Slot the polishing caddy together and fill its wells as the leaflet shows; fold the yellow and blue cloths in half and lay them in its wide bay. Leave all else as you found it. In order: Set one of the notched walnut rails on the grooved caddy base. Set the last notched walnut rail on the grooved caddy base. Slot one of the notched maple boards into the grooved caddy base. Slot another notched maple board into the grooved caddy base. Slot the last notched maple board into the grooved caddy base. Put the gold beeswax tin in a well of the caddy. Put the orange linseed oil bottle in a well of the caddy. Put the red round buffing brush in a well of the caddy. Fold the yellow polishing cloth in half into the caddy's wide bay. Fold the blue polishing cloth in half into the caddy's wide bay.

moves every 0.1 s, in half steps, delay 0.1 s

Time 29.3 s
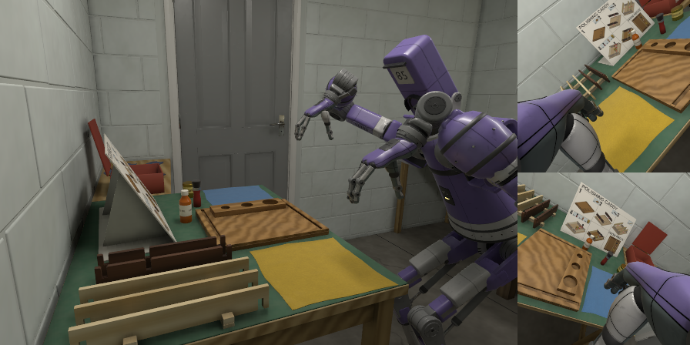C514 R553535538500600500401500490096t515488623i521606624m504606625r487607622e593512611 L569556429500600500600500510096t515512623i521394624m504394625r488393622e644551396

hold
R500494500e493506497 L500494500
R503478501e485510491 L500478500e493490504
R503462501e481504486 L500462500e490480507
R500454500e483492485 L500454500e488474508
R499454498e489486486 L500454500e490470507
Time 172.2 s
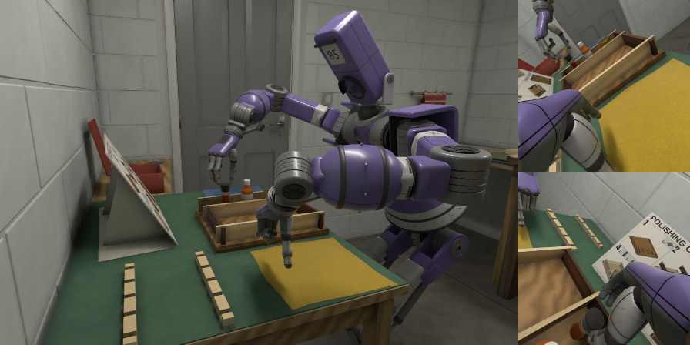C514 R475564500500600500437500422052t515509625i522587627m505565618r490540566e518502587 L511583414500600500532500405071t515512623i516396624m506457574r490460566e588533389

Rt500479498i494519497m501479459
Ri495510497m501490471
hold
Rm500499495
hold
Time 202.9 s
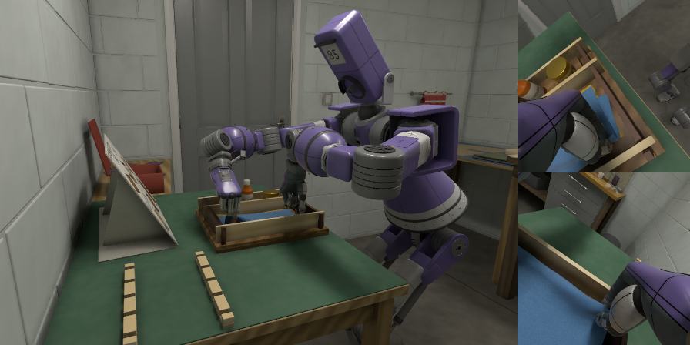C514 R483581461500600500535500406000t515541623i517554624m507545563r490543556e510540544 L532583475514592463532460414000t516459623i516446624m506455563r490457556e559535404

R489444524 L490438528524500508500
R489438524 L490434528523500509500e506478494
R491434523 L491430527523502509500e506476494
R493432519 L492426522524502508500e509482492
R491426515502502499500 L492420517524502508500e511484491
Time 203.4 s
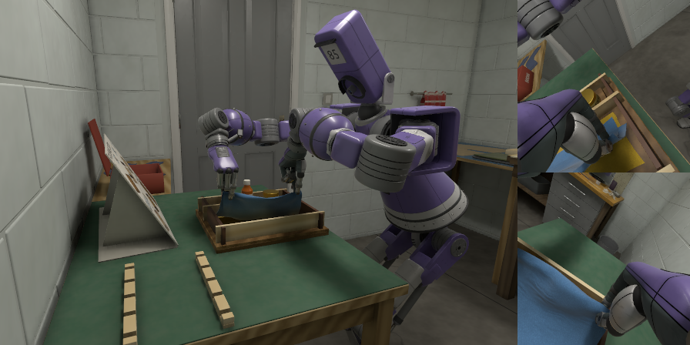C514 R480564467500600500535500406000t515541623i517554624m507545563r490543556e509531548 L529564484505599486534485407000t516459623i516446624m506455563r490457556e561530401

R489420516502512499500 L493418504523510506500e516484487
R485418521500520500500 L496416493523520506500e517486489
R477420531500524500500 L489418490515524505500e502482499
R472428537500526500500 L483428492506524501500
R467446541500526500500 L475448495500526500500t503476489
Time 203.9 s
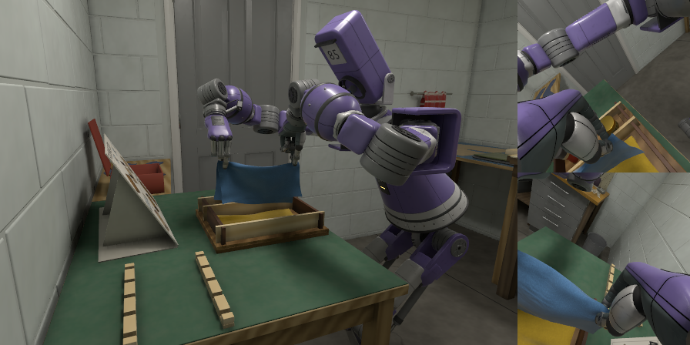C514 R476545473500600500521500402000t515541623i517554624m507545563r490543556e509521551 L527545483499600501521501402000t516459623i516446624m506455563r490457556e564526400

R469466537500524500500 L475468495499524498500
R481484522 L483484496499516498500
R493496507500504500500
L500500500
L500500500
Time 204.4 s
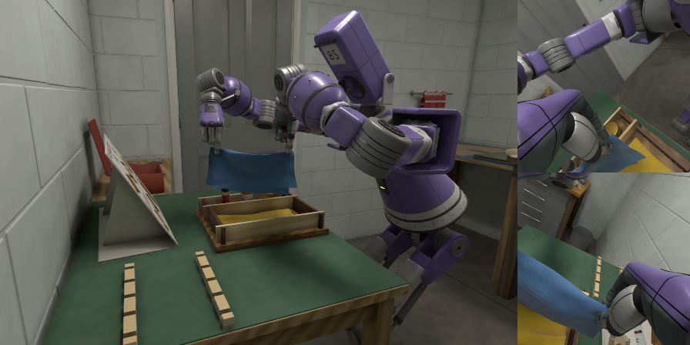C514 R471538479500600500508500400000t515541623i517554624m507545563r490543556e509517556 L523538483500600500507500400000t516459623i516446624m506455563r490457556e558524404

hold
hold
hold
hold
hold
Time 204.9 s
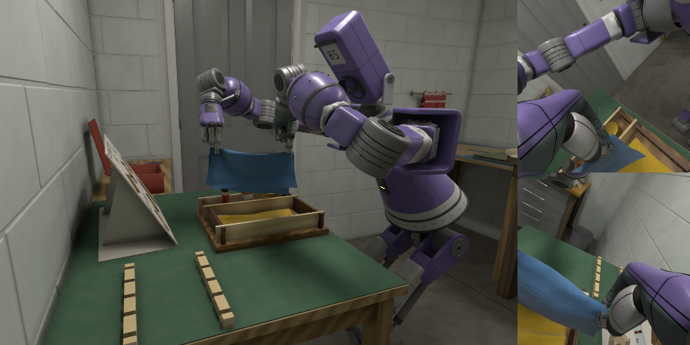C514 R471538479500600500508500400000t515541623i517554624m507545563r490543556e509517556 L523538483500600500507500400000t516459623i516446624m506455563r490457556e558524404

hold
hold
hold
hold
hold
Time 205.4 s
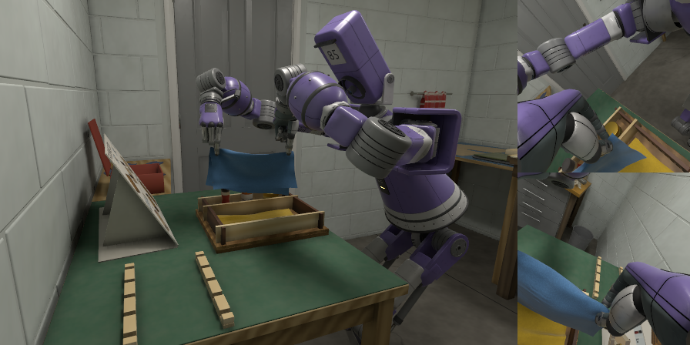C514 R471538479500600500508500400000t515541623i517554624m507545563r490543556e509517556 L523539483500600500507500400000t516459623i516446624m506455563r490457556e558524404

hold
hold
hold
hold
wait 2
B500500504
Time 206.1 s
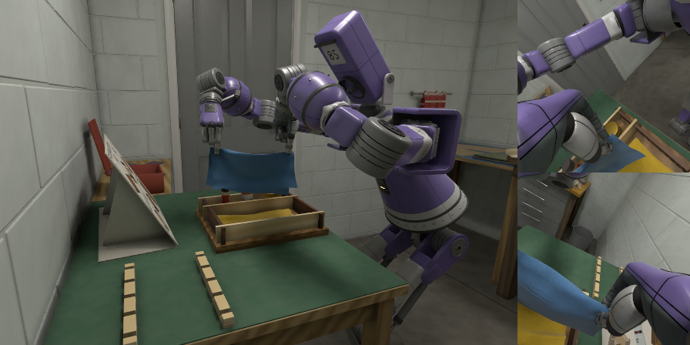C514 R471538479500600500508500400000t515541623i517554624m507545563r490543556e509517556 L523539483500600500507500400000t516459623i516446624m506455563r490457556e558524404

B500500515
B500500531
B500500547
B500500558
B500500566
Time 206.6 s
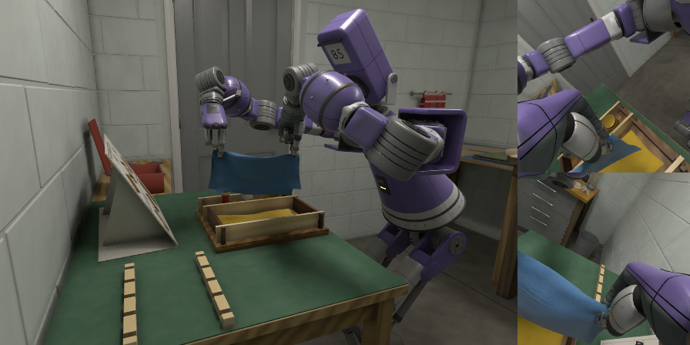C514 R477538461500600500520500402000t515541623i517554624m507545563r490543556e505517542 L528539471500600500519500402000t516459623i516446624m506455563r490457556e573524397

B500500571
B500500571
B500500566
B500500555
B500500542
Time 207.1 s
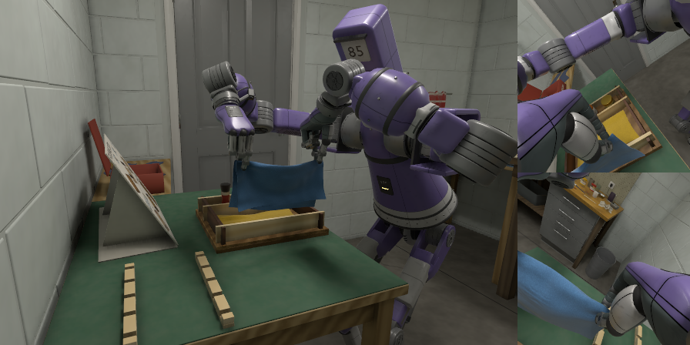C514 R495538428500600500543500410000t515541623i517554624m507545563r490543556e502517513 L542539451500600500543500410000t516459623i516446624m506455563r490457556e603524390

B500500528
B500500511
hold
hold
B500500501
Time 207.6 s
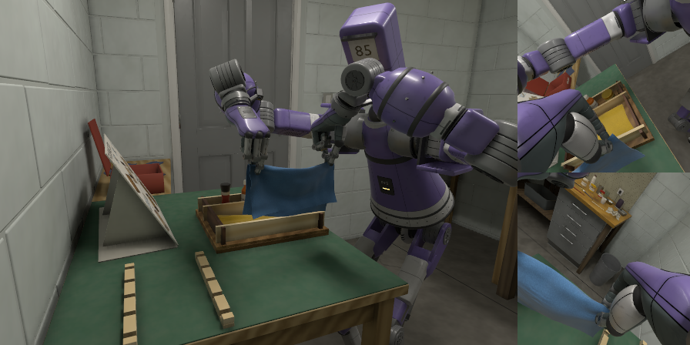C514 R499538422500600500548500412000t515541623i517554624m507545563r490543556e502517508 L545539447500600500547500412000t516459623i516446624m506455563r490457556e609524390

hold
hold
hold
hold
hold
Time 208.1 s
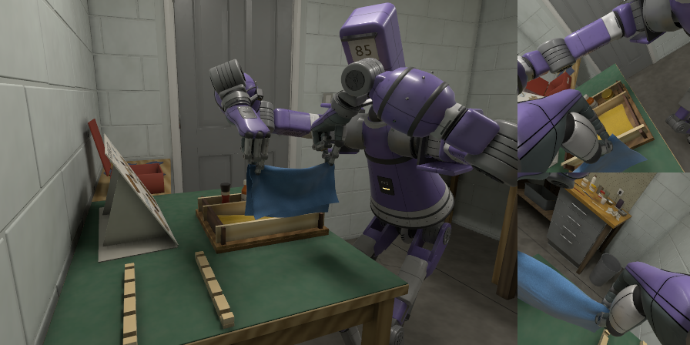C514 R499538422500600500548500412000t515541623i517554624m507545563r490543556e502517507 L545539447500600500547500412000t516459623i516446624m506455563r490457556e609524390

hold
hold
hold
hold
hold
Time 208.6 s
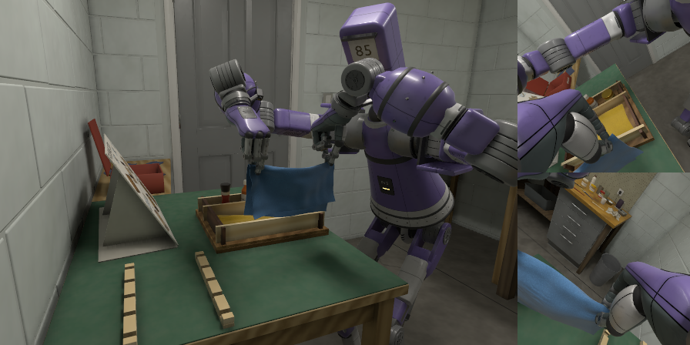C514 R499538422500600500548500412000t515541623i517554624m507545563r490543556e502517507 L545539447500600500547500412000t516459623i516446624m506455563r490457556e609524390

hold
hold
hold
hold
hold
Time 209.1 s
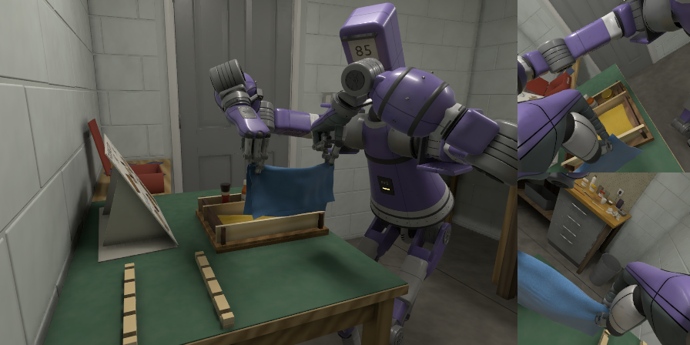C514 R499538422500600500548500412000t515541623i517554624m507545563r490543556e502517507 L545539447500600500547500412000t516459623i516446624m506455563r490457556e609524390

hold
hold
hold
hold
hold
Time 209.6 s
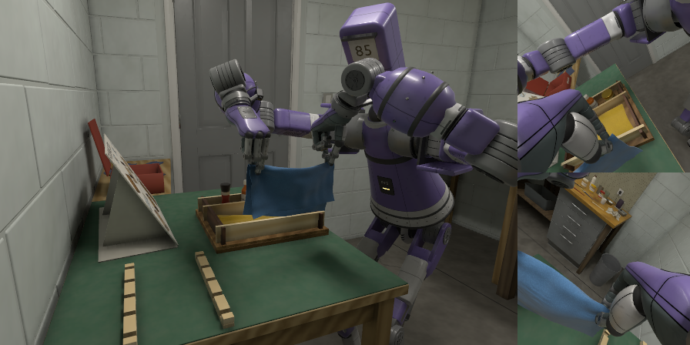C514 R499538422500600500548500412000t515541623i517554624m507545563r490543556e502517507 L545539447500600500547500412000t516459623i516446624m506455563r490457556e609524390

hold
hold
R488518518500516500500 L501516490500516500500
R477534534500532500500 L499534479500532500500
R470548546500540500500 L494548476500540500500
R473550543500540500500 L491550475500540500500
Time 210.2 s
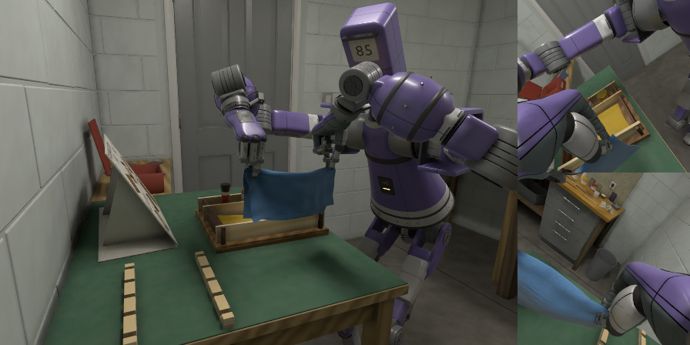C514 R497542426500600500538500407000t515541623i517554624m507545563r490543556e499520514 L545542445500600500537500407000t516459623i516446624m506455563r490457556e608527390

R480552539500540500500 L493552471500538500500
R486554533500536500500 L495552467500536500500
R491554515500522500500e493516533 L497554473498524501500
R497554495 L500554481e509520499
R500550478500502500500 L502550477e517514496
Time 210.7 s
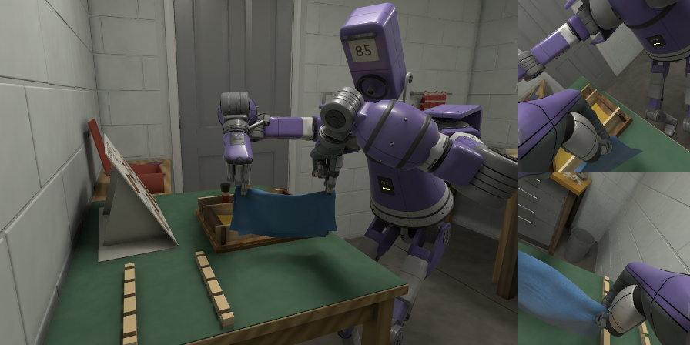C514 R492556434500600500507500400000t515541623i517554624m507545563r490543556e494527530 L543556438500600501506501400000t516459623i516446624m506455563r490457556e605535391

R503548467 L503546467
R502546463 L501546461
R503542457 L501542457
R503542453 L502542456
R503542453 L503542453
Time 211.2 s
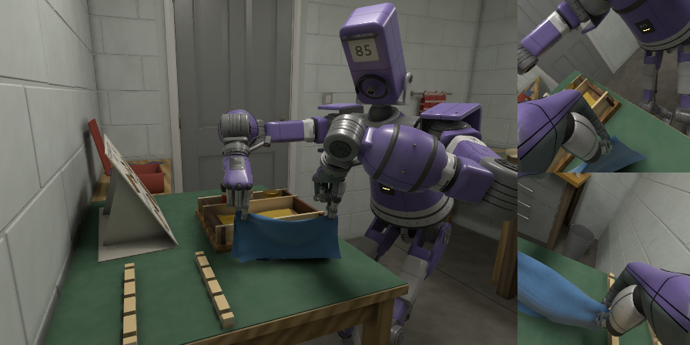C514 R492568426500600500506500400000t515541623i517554624m507545563r490543556e496532523 L544569429500600500506500400000t515459623i517446624m506455563r490457556e610540390

R501544454 L503544453
R502544456 L504542455
R503542453 L504542455
R503542453 L503542453
R503542453 L501542454
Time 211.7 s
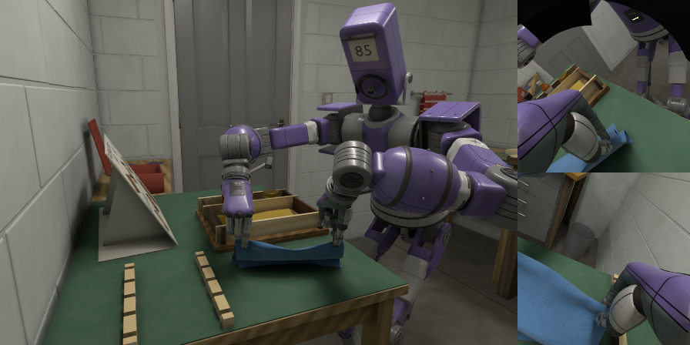C514 R493581412500600500506500400000t515541623i517554624m507545563r490543556e502538508 L545581415500600500506500400000t515459623i517446624m506455563r490457556e614545390

R502540456 L501540457
R502536463 L502536463
R502530470 L502530470e500500500
R501516483 L502518482
R500506493 L500504493
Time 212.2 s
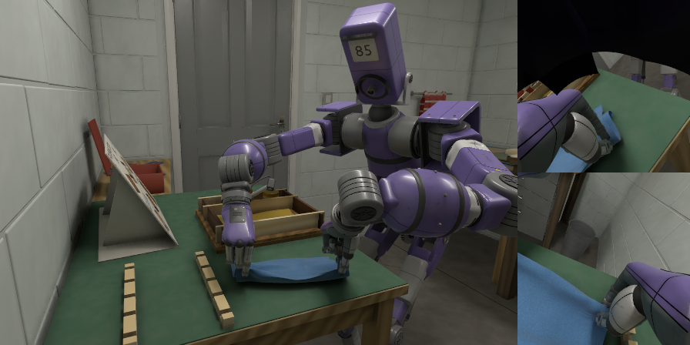C514 R494590402500600500506500400000t515541623i517554624m507545563r490543556e508542498 L545591405500600500506500400000t515459623i517446624m506455563r490457556e614547390

hold
R500500500
hold
hold
R501500487 L500500488
R501500473 L501500476
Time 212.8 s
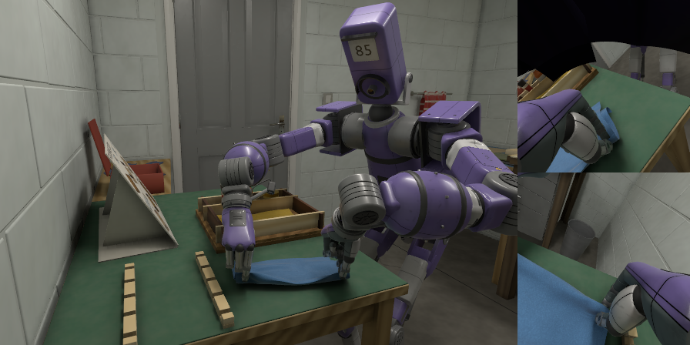C514 R493591402500600500506500400000t515541623i517554624m507545563r490543556e508542498 L545591405500600500506500400000t515459623i517446624m506455563r490457556e614547390

R503500465 L502500470
R501500468 L503500472
R500498481
L500500496
R500500500
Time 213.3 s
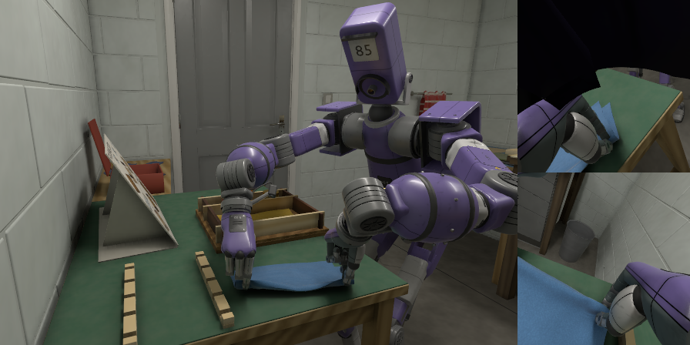C514 R494591395500600500506500400000t515541623i517554624m507545563r490543556e516540488 L546591399499600500506500400000t515459623i517446624m506455563r490457556e614546390

R500500500
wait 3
Lt503478490i504521490
Lt502490495i502510495m500501503r500501503
Lt500507500i499493500m500501508r500501505
L500496500t500516501i498485501m500501507r500504507
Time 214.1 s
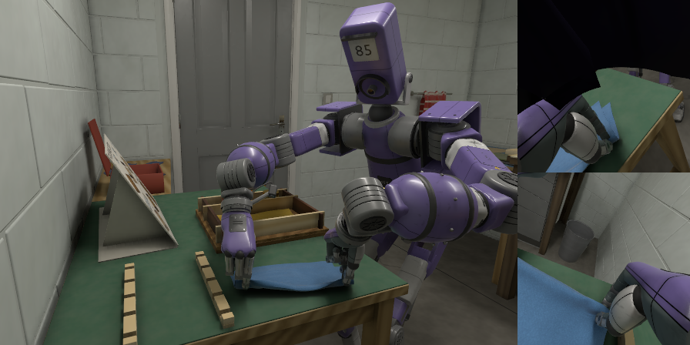C514 R494591395500600500506500400000t515541623i517554624m507545563r490543556e516540488 L546591399500600500506500400000t515460623i517446624m506456564r490458557e614546391

L500480500t500517502i498483502r500502507
L500462500500498500500t500512501i499489501m500500502r500500505
L499454506502488499500t500504500i500497500m500500502r500499503
L496456512502478499500m500500502
L494470516500470500500t500499500m500500502
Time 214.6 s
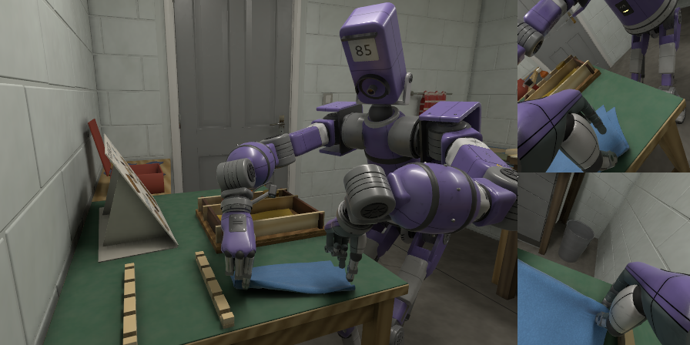C514 R494591395500600500506500400000t515541623i517554624m507545563r490543556e516540488 L545584399500600500509500400018t515476624i515430625m507457571r490460565e614544390

L491488520500466500500m500500502
L491500520500464500500
L492502522500462500500e534496494
L494504520500462500500
L494504520500464500500
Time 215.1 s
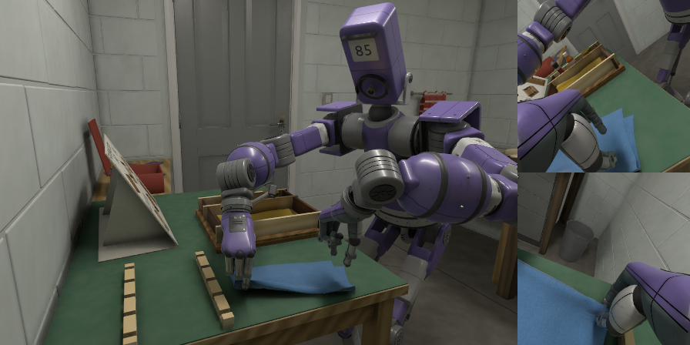C514 R494591395500600500506500400000t515541623i517554624m507545563r490543556e516540488 L543581405500600500543499410017t515476624i515430625m507457574r490460566e623543388

L493504519500464500500
L491504520501462502500
L492506522501462502500
L494504520500462500500
L493504519500462500500
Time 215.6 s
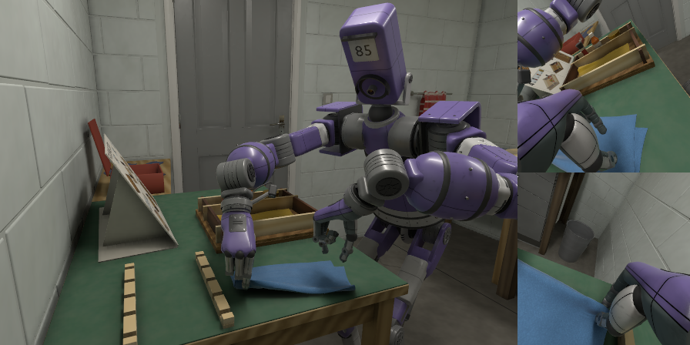C514 R494591395500600500506500400000t515541623i517554624m507545563r490543556e516540488 L541582411500600500571500429017t515475624i515430625m507457574r490460566e629543388

L491506520500462500500
L492506522500464500500
L494504520500464500500
L494504520500462500500
L492504522500462500500e502494499
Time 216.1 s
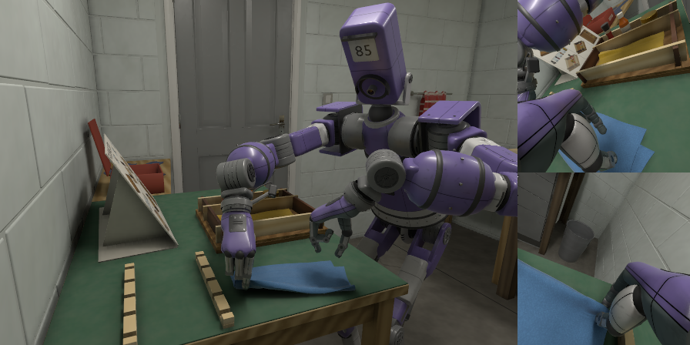C514 R494591395500600500506500400000t515541623i517554624m507545563r490543556e516540488 L539583416500600500591499458017t515475624i515430625m507457574r490460566e632543388

L492504522500462500500
L492504522500462500500
L493506519500464500500
L493506519500462500500
L492510522500464500500
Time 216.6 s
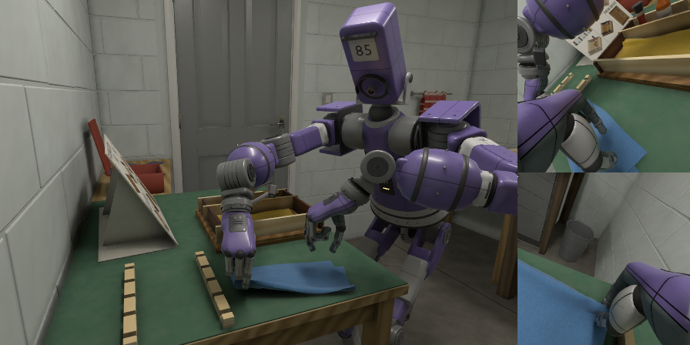C514 R494591395500600500506500400000t515541623i517554624m507545563r490543556e516540488 L538584421501600500599499487017t515475624i515430625m507457574r490460566e630543388

L493514519500468500500
L496522512500478500500
L497528507501488502500
L499522503500494500500
L500508500500498500500
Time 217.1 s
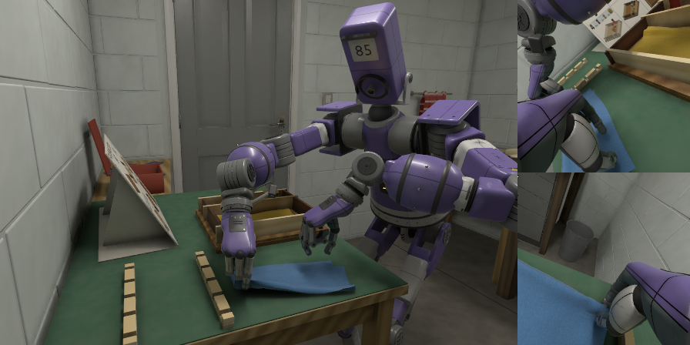C514 R494591395500600500506500400000t515541623i517554624m507545563r490543556e516540488 L536589425500600500599500511017t515475624i515430625m507457574r490460566e626548389

hold
hold
L500506500
L500516500
L501524502
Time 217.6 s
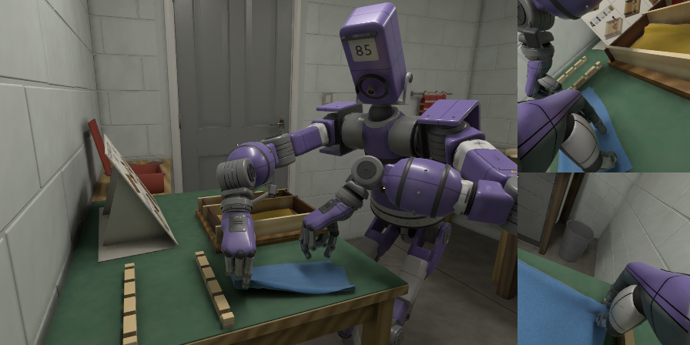C514 R494591395500600500506500400000t515541623i517554624m507545563r490543556e516540488 L536591425500600500599500512017t515475624i515430625m507457574r490460566e626549390

L501524502
L500520500
L500512500
L500510500
L500508500500500500500t500495499i500504499r500500499
Lt501490498i501508498m500500497r500500497
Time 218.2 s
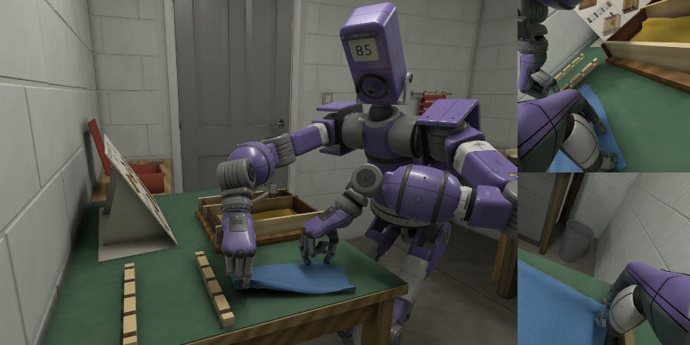C514 R494590395500600500506500400000t515541623i517554624m507545563r490543556e516540488 L536594425500600500599500512017t515476624i515431625m507457574r490460566e626551390

L500506500t501488498i501510498
Lm500500497r500500497
Li500503500m500500497r500500497
Lt500503501i499491503m500500502r500500503
Lt500504501m499500505
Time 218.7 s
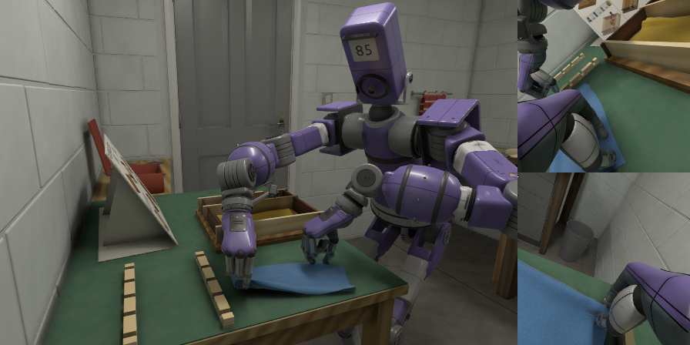C514 R494590395500600500506500400000t515541623i517554624m507545563r490543556e516540488 L537595425500600500599499512009t515473624i516440623m507457570r490460562e626551390

Lt500504501
Lt500504501i499493501
Li499493500
L502504499t500504500i499493500
Li499494500
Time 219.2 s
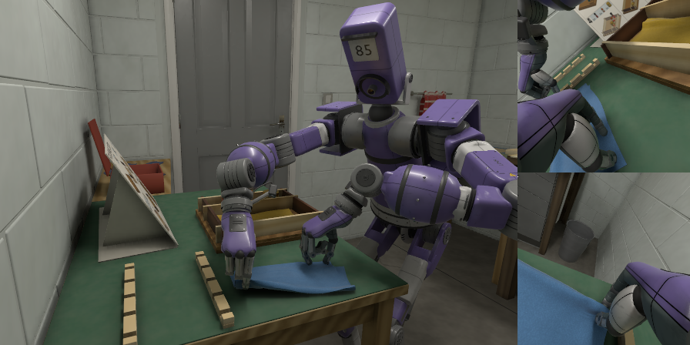C514 R494590395500600500506500400000t515541623i517554624m507545563r490543556e516540488 L536594425500600500599500512015t515475625i516433625m506457575r490460566e626551390

L500506500i499496501
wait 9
Lt500502501i499497501
hold
hold
L502506499t501501501
hold
hold
